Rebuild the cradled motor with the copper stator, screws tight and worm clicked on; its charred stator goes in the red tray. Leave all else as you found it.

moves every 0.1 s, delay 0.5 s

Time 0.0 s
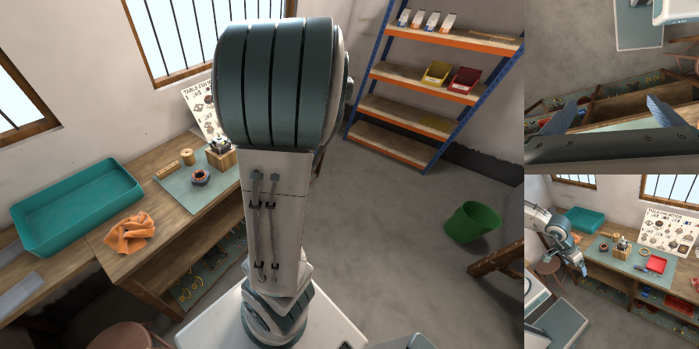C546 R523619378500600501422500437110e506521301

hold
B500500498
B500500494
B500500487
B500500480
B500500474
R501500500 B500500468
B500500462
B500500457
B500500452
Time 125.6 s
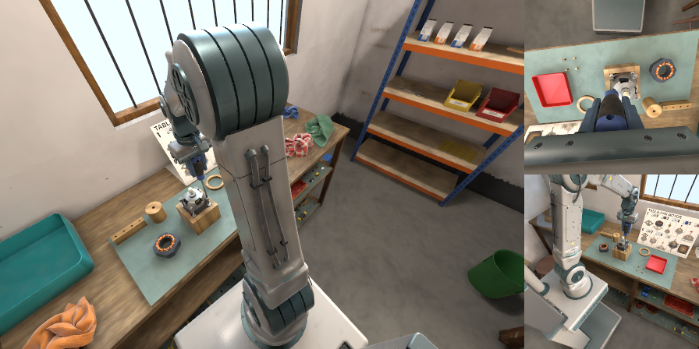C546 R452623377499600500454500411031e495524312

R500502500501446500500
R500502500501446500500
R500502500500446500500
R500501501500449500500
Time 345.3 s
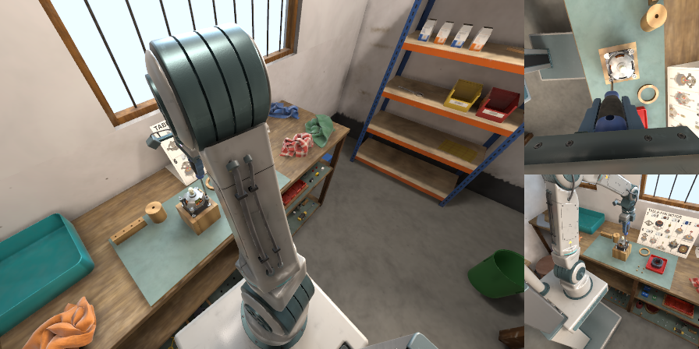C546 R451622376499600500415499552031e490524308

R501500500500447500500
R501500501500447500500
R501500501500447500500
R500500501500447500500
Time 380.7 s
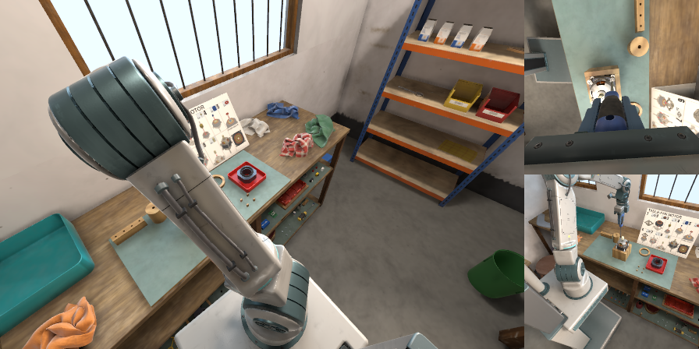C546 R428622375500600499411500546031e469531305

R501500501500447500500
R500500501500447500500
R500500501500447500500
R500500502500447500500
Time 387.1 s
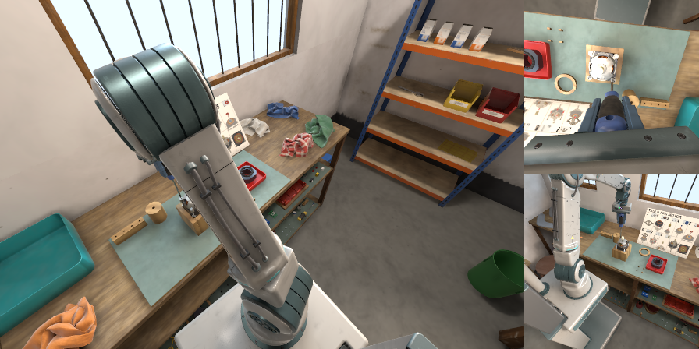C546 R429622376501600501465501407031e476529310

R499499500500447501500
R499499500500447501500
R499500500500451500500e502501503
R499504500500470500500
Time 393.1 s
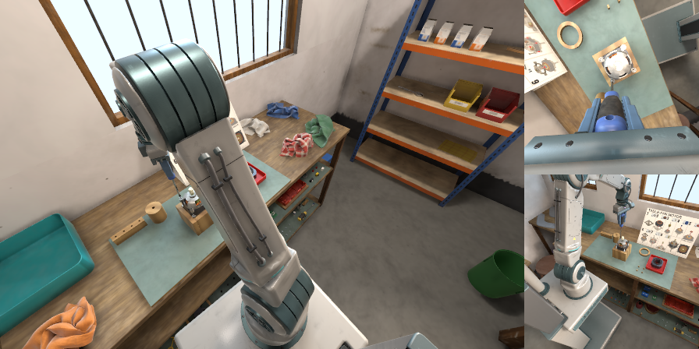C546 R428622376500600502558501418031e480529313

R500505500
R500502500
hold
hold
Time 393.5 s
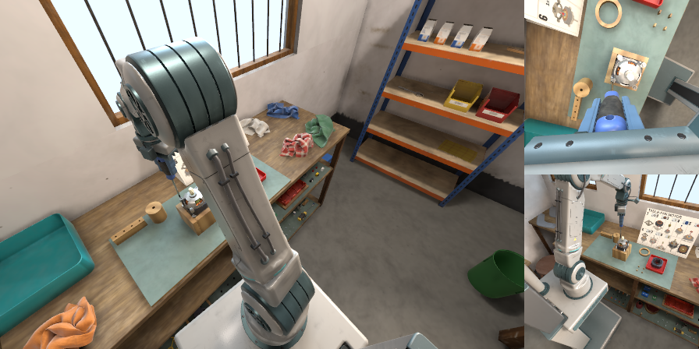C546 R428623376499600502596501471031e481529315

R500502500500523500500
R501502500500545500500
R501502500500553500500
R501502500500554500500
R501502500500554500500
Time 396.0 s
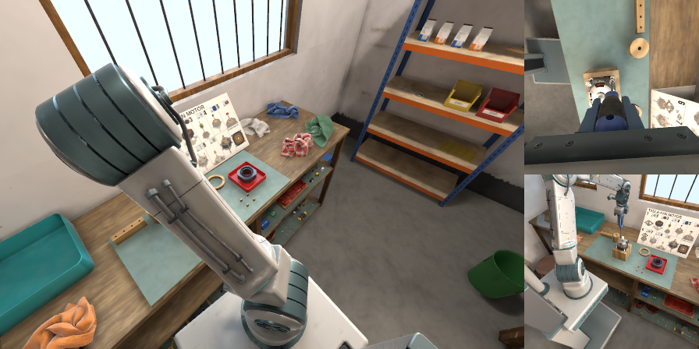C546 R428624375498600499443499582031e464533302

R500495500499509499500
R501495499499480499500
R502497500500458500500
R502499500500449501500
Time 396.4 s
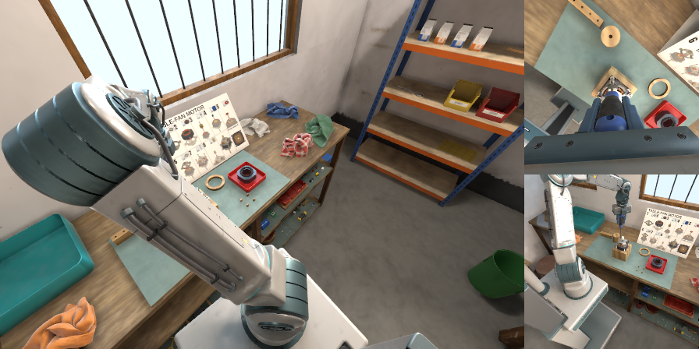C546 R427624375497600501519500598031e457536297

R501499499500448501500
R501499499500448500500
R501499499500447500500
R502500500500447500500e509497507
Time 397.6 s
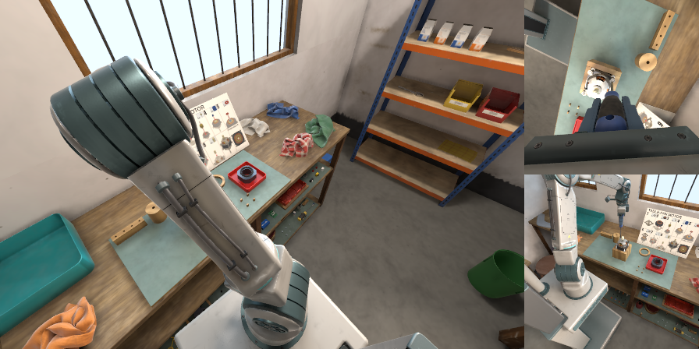C546 R429622375500600499401500513031e471530306

R500500501500447500500e504499504
R500500502500447500500
R500500502500447500500
R500500501500447500500
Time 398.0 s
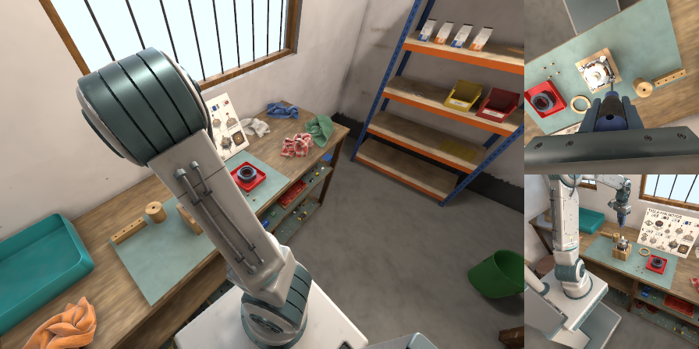C546 R429622375501600500422500438031e474529309

R499500501500448500500
R498499501500448500500
R498499501500447501500
R499499500500447501500
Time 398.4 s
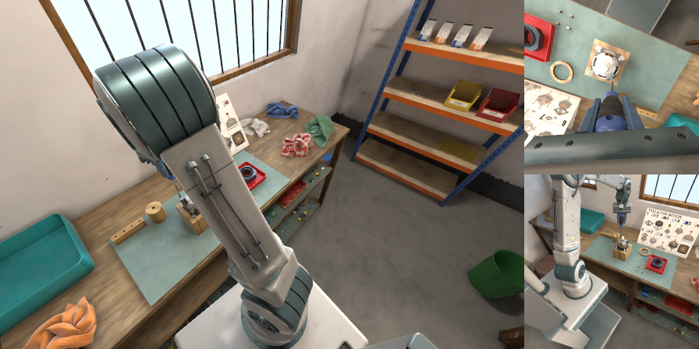C546 R429622376501600501490501400031e477529311

R499500500500451500500e504500502
R499504500500469500500
R500507499500489500500
R501505500
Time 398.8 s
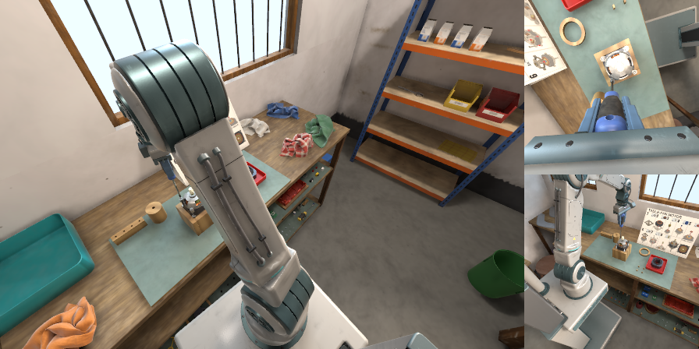C546 R428622376500600502571501430031e480529313

hold
R500502500
hold
R500502500500504500500
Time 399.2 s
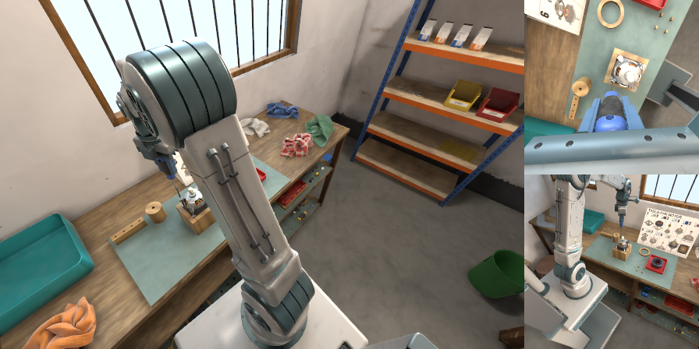C546 R428623376499600502596501471031e480529315

R500502500500522500500
R500502500500542500500
R501502500500552500500
R501502500500554500500
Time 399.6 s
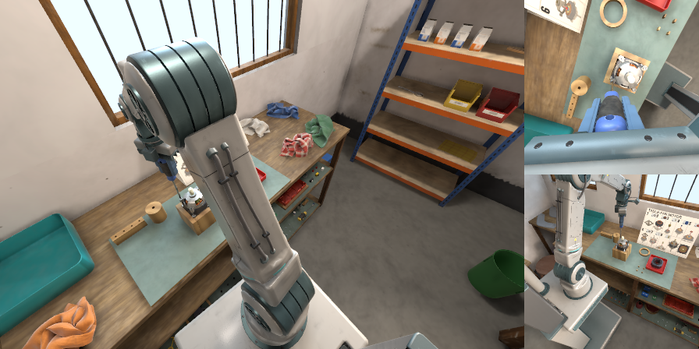C546 R428624376499600502596502471031e480529315

R501502499500554500500
R501502499500554500500
R501502499500554499500e490502493
R500502499500554499500
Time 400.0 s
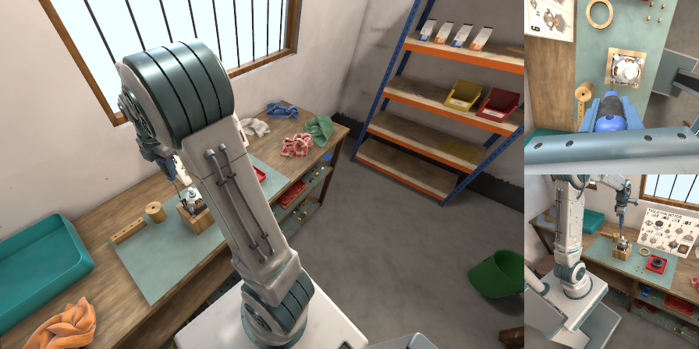C546 R428624376500600502569502427031e479529313

R500502499500554499500
R501502499500554500500
R501502499500554500500
R500502499500554499500
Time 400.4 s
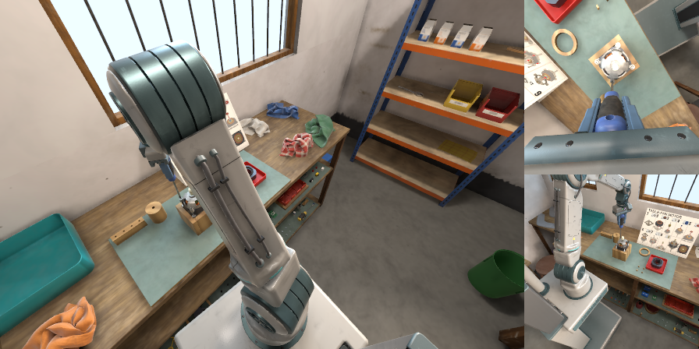C546 R429624376500600501506501400031e476529311

R499502499500554499500
R499502499500555499500e486504492
R500502500500554499500
R499502500500554499500
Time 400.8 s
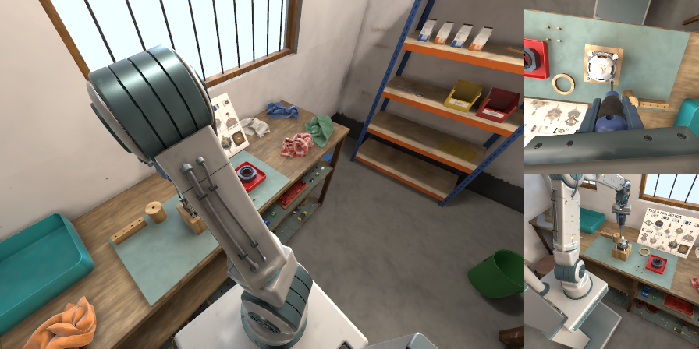C546 R429624375500600500432500426031e473530308

R499502500500554499500
R499502500499554499500
R499502500499554499500
R499502500500554499500
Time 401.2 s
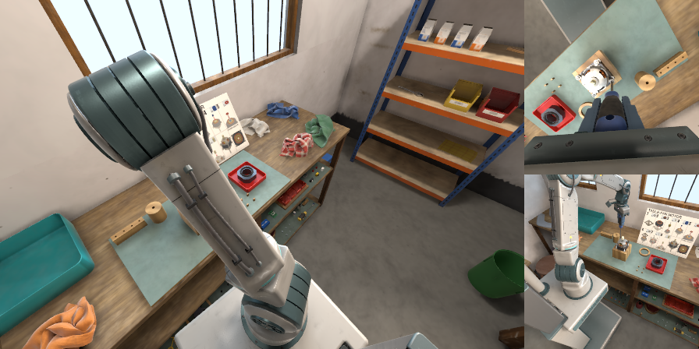C546 R428624375499600499400499498031e469531305

R500502500500554499500e482509489
R500502500499554499500
R499502501499554499500
R500502500499551499500
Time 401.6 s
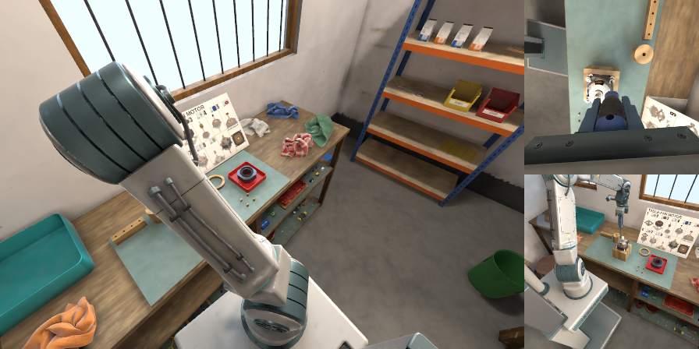C546 R428624375498600499436499577031e465532302

R500498500500532499500
R500495499500508499500
R501494499499480500500
R502497500500459500500
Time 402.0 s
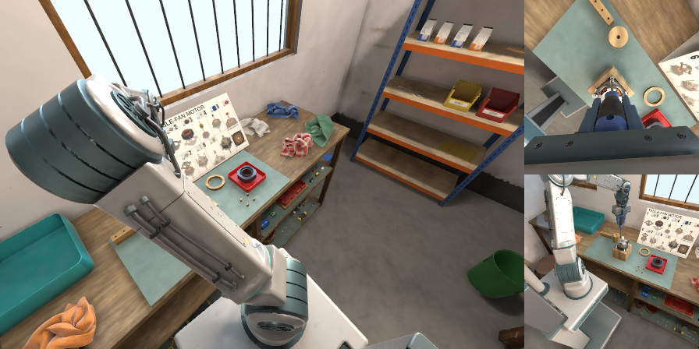C546 R427624375497600500500500600031e458536298

R502499500500449500500
R501500499500447500500
R501499499500447500500
R501499499500448500500e510495507
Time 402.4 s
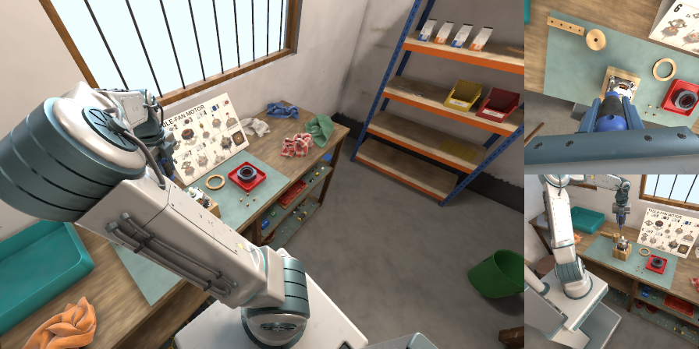C546 R427623375498600500532500595031e458536297

R501499499500448500500
R501500499499447500500
R502500501499447500500
R502500501500447500500
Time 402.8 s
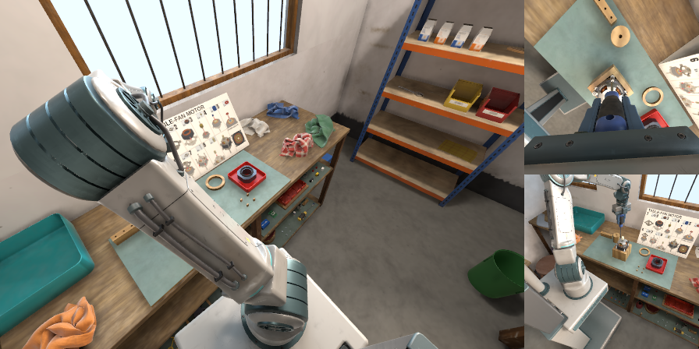C546 R428623375499600499458500591031e464532301

R502500500500447500500
R502499501500448500500
R501499502500448500500
R500500502500447500500e506499504
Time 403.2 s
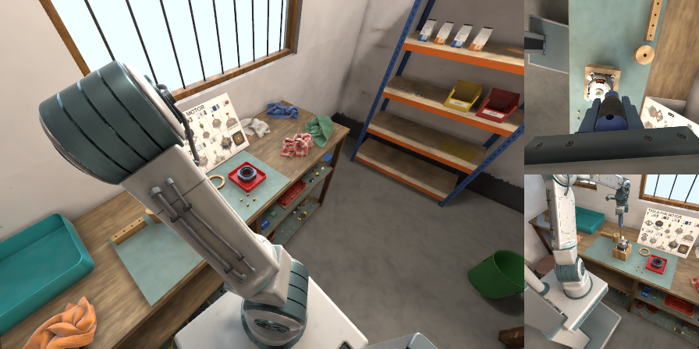C546 R428623375500600499406500533031e469531305

R500500501500447500500
R500500501500447500500
R501499502500447500500
R500500501500447500500
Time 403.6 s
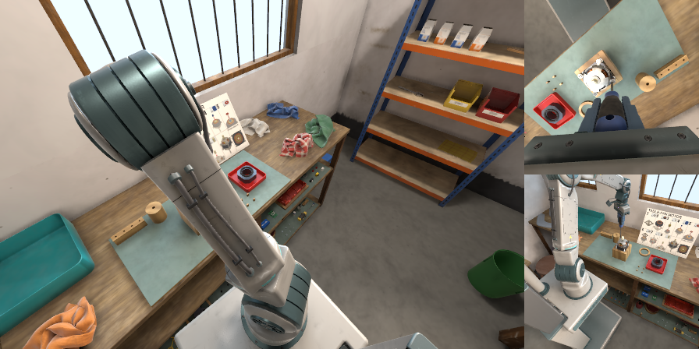C546 R429622375501600500410501456031e473530308

R499500501500447500500
R499499501500447500500
R499499501500448500500e504499503
R499499501500448500500
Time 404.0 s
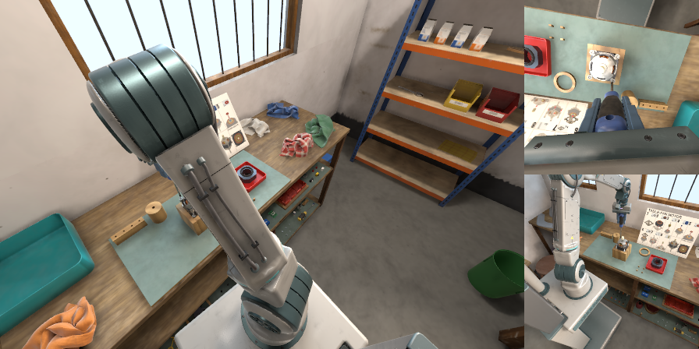C546 R429622376501600501470501405031e476529310

R498500500500447500500
R499500500500450500500
R500504500500469500500
R500507500
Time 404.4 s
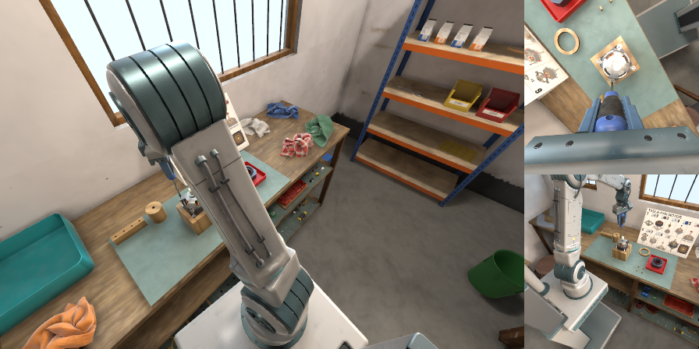C546 R429622376500600502547502412031e478529312

hold
R500502500500500500500
hold
hold
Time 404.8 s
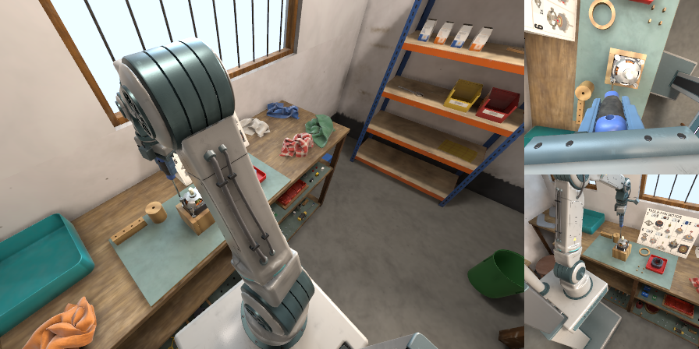C546 R428622376500600503594501467031e480529314

R500502500500522500500
R501502500500544500500
R501502500500552500500
R501502500500553500500
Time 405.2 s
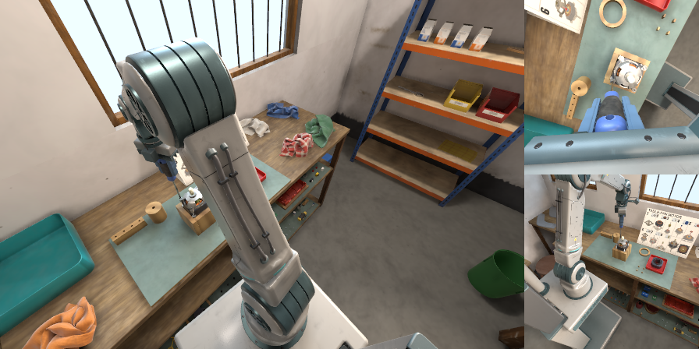C546 R428624376499600502595502470031e480529315

R501503500500554500500e490502493
R501503499500554500500
R500503499500554499500
R501503499500553499500
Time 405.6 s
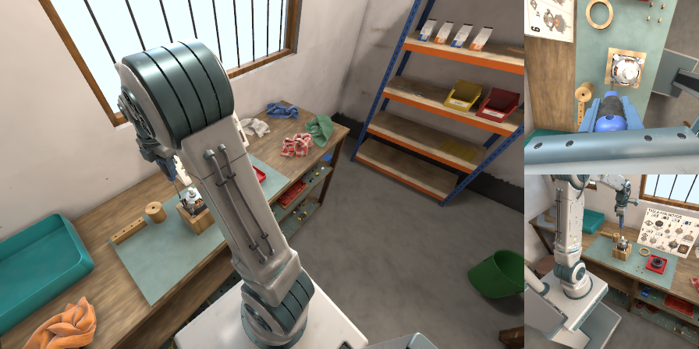C546 R428624376500600502576502435031e479529313

R501503499500553500500
R501503499501554499500
R500503499500554499500
R500503499500554499500
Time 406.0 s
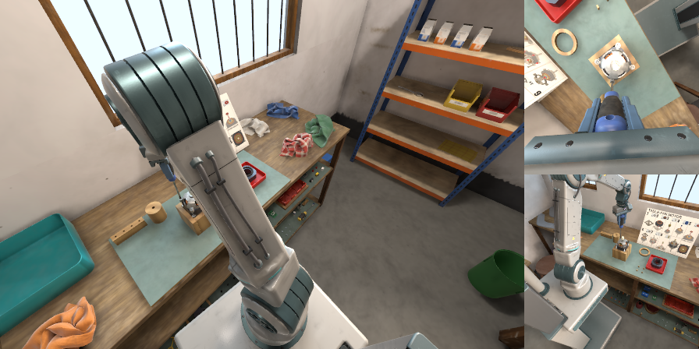C546 R429624376500600501506501400031e475529311

R500503499500553499500e487504492
R500503499500553499500
R499503499500554498500
R499503500500554499500
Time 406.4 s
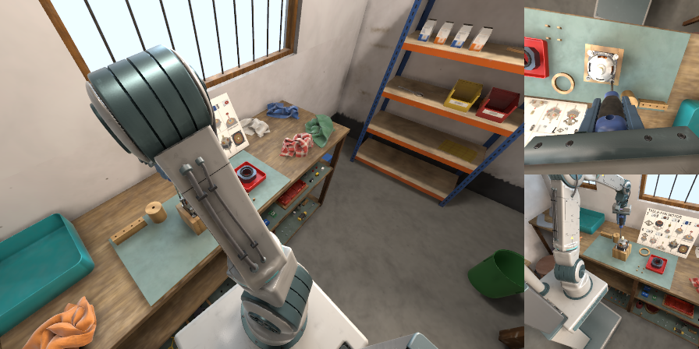C546 R429624375500600500434500425031e473530309

R500503500500553499500
R500504500499553499500
R499504500499554499500
R499504500499554498500e482508490
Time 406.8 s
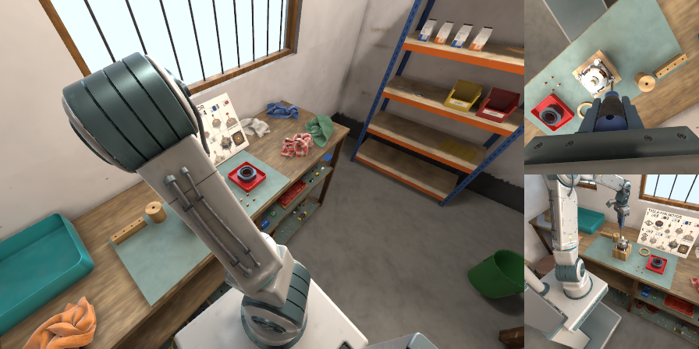C546 R428624375499600499400499495031e469531305

R499504500500554498500e480509489
R499504500500550499500e482509490
R500504500499532499500
hold
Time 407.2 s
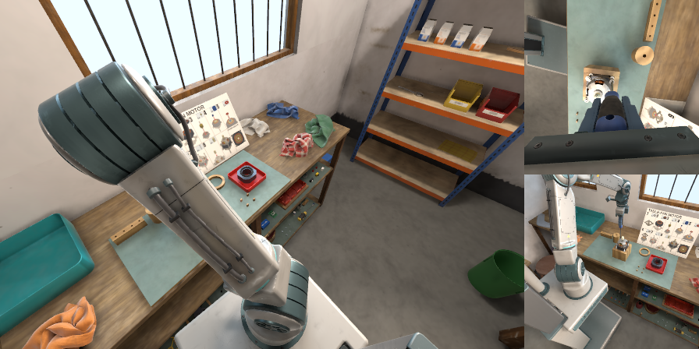C546 R428624375498600499426499567031e465532302

hold
hold
R500504500500518500500
R500504500500534500500
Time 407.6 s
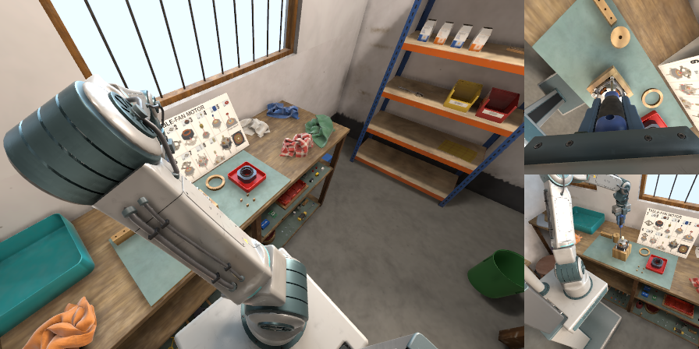C546 R427624375497600500489500599031e459535299

R499504501500540499500
R499504501499540499500
R500504501499541500500
R500504500500539500500
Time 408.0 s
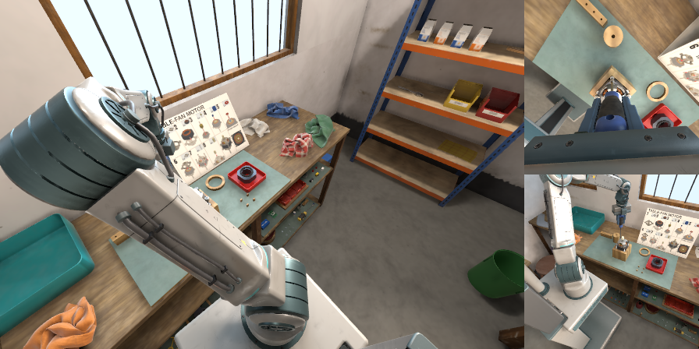C546 R427624375498600500496500600031e458536298

R500504500500525500500
hold
hold
R499504500500501500500
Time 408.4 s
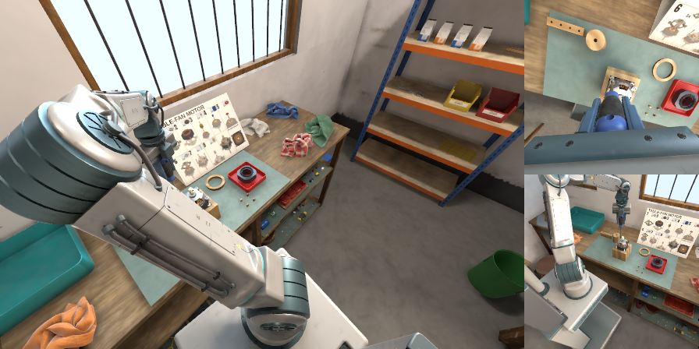C546 R427624376498600500549501587031e452539295

R499504500500499500500
R499502500500495500500
R499499500500491500500
R499490499500490500500
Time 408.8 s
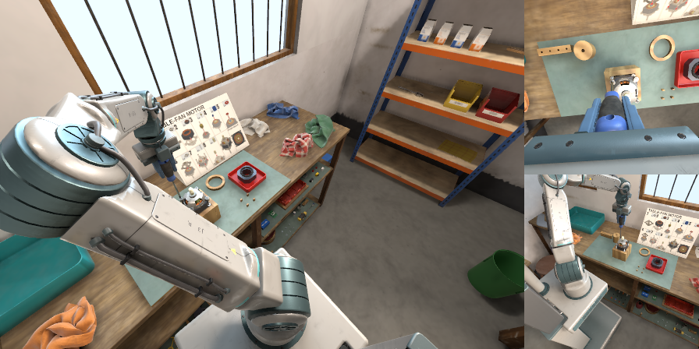C546 R427624376498600501571501571031e450541294

R498482499500489500500
R491483497500483500500e505497500
R480491496500475500500e500500502
R465503493500468500500e493505505
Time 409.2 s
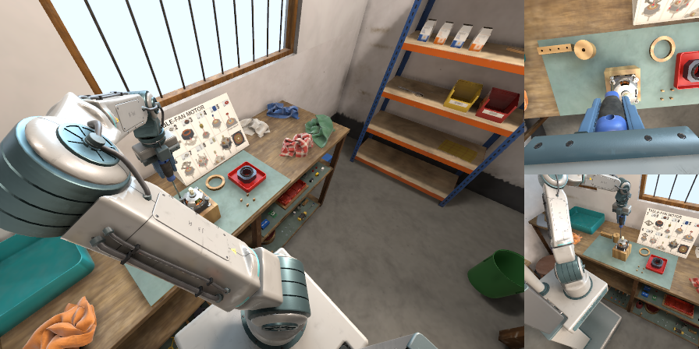C546 R427624376498600501567500575031e451540294

R453512490500463500500
R446518489500459500500
R444521488500458500500
R446522489500459501500
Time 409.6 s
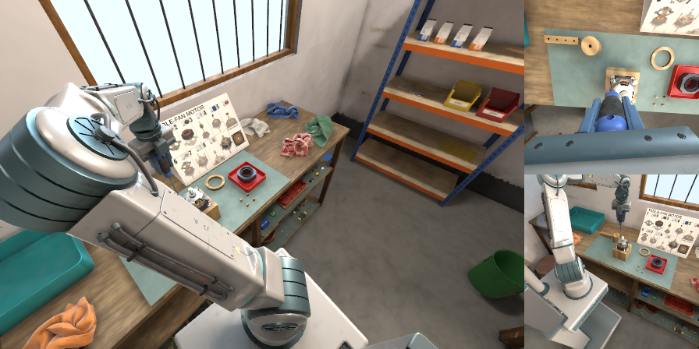C546 R424618375498600501548500588031e453538294

R450523490499460501500
R461526492499464501500
R475528495500468501500
R489529498500474501500
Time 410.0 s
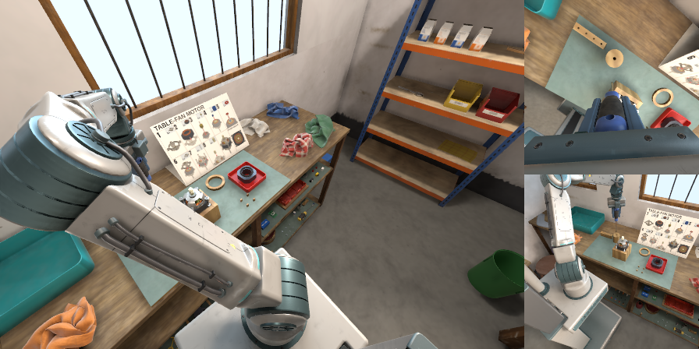C546 R404624371499600500492500600031e446545298

R497528500500479501500e493510505
R501522501500485501500
R500513499500490500500
R501505499
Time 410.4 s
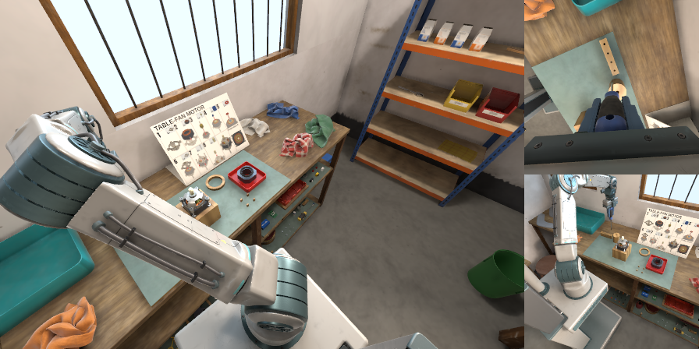C546 R384635367499600499439501579031e439553303

R501502500500499500500
hold
hold
R500500501
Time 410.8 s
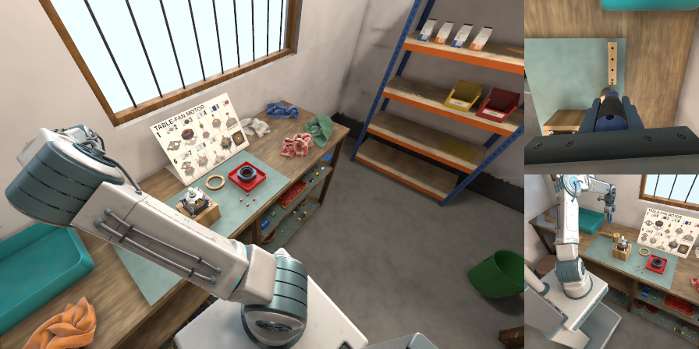C546 R383645366498600498419500559031e437556305

R500501501
R500503500
R500505500
R500506500
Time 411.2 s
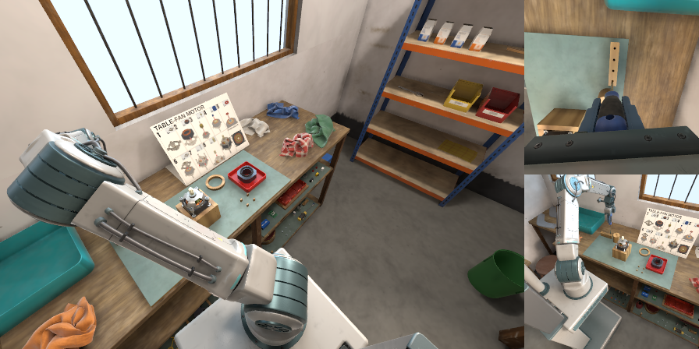C546 R382646366499600498418500557031e437556305

R501506500
R501506500
R500505500
hold
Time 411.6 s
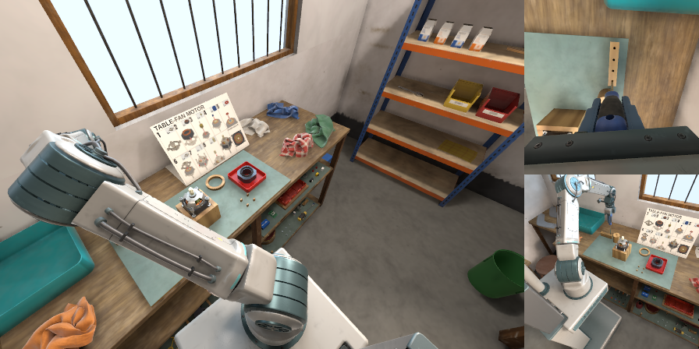C546 R382648367499600498418500557031e436557306

R500501500
hold
hold
hold
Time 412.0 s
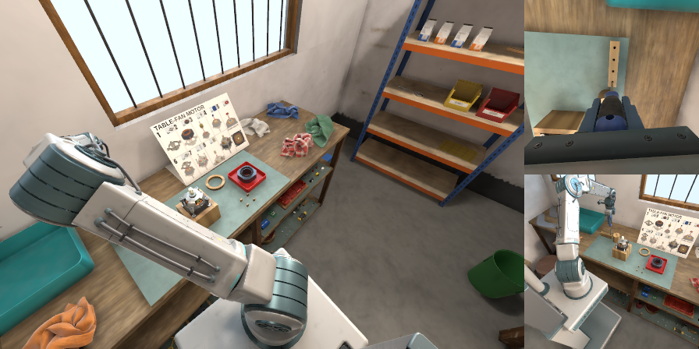C546 R382650367498600498418500557031e436558306

R500501500
R500504500
R501508500
R501512500
R500512500
R500511500
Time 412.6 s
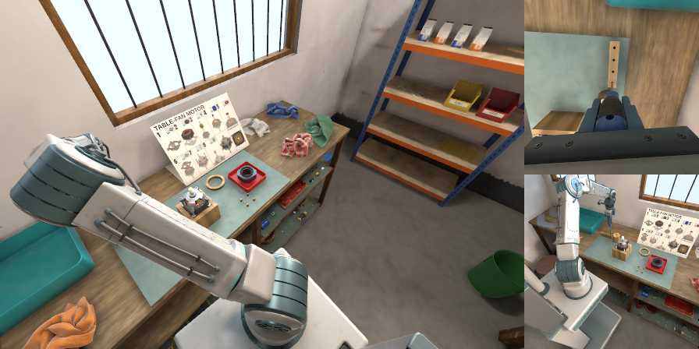C546 R382651367498600498418500557031e436558306

R501507500
R501504500500500500527
hold
R500501500
